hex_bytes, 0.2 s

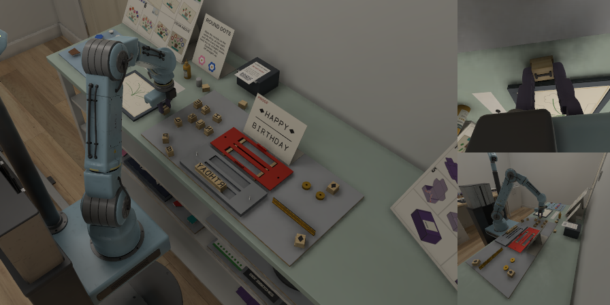R -219 1062 1189, 1 100 1, -67 1 -74, 23. Camera 1087, 0 74 67, 100 0 0

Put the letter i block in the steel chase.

7FF80078E800800800D22
